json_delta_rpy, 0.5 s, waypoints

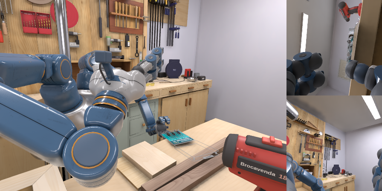R 372 -402 387, 4 80 60, 100 -4 -1, 115, tips 0 -72 116, 15 70 117, -15 71 117. L 485 81 7, 37 -80 48, 20 -44 -88, 28, tips 0 26 108, 15 -25 109, -15 -24 109. Camera 456 -774 403, -11 96 -25, 99 12 2

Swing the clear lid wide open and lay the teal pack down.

{"right": {"position": {"x": 0.0, "y": -0.4, "z": -0.2}, "thumb": {"thumb_x": 0.0, "thumb_y": -0.4, "thumb_z": 0.6}, "index": {"index_x": 0.0, "index_y": 0.3, "index_z": -0.3}, "middle": {"middle_x": 0.0, "middle_y": -0.3, "middle_z": 0.2}}, "left": {"position": {"x": 8.1, "y": -18.0, "z": 13.0}, "rotation": {"roll": 0.0, "pitch": -0.1, "yaw": 0.0}, "thumb": {"thumb_x": 0.0, "thumb_y": 0.3, "thumb_z": 0.1}, "index": {"index_x": 0.0, "index_y": 0.3, "index_z": 0.4}, "middle": {"middle_x": 0.0, "middle_y": -0.3, "middle_z": 0.2}}}
